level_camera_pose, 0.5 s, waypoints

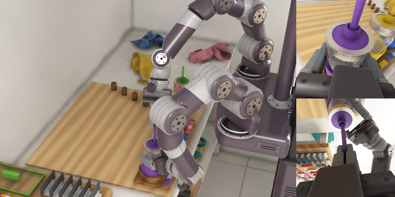R 44 961 1361, -7 91 -42, 99 1 -14, 9. L 45 1105 1369, -51 34 79, 84 1 54, 74. Base. Camera 1211, 1 53 85, 100 -2 0
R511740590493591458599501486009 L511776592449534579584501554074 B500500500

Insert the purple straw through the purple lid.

R511753590493591458599501486006 L511776592449534579584501554064
